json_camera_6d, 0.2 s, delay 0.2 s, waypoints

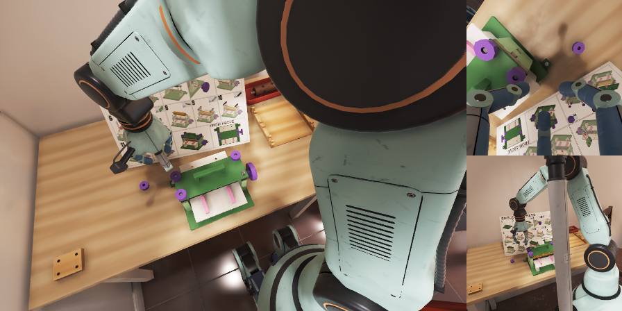R -185 8 550, 1 50 87, -63 -67 39, 43, tips 0 -30 147, 26 15 146, -25 15 147. Base. Head -22 60. Camera 642, 0 -50 -87
{"arm": {"position": [-0.185, 0.008, 0.550], "rotation": [-0.780, 0.544, -0.310, -0.626, -0.673, 0.394], "gripper": 0.043, "thumb": [0.000, -0.030, 0.147], "index": [0.026, 0.015, 0.146], "middle": [-0.025, 0.015, 0.147]}, "base": [0.000, 0.000, 0.000], "head": [-0.383, 1.048]}

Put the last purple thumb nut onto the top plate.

{"arm": {"position": [-0.258, 0.051, 0.602], "rotation": [-0.337, 0.813, -0.474, -0.942, -0.290, 0.170], "gripper": 0.043, "thumb": [0.000, -0.030, 0.146], "index": [0.026, 0.015, 0.146], "middle": [-0.026, 0.015, 0.146]}, "base": [0.000, 0.000, 0.000], "head": [-0.382, 1.046]}
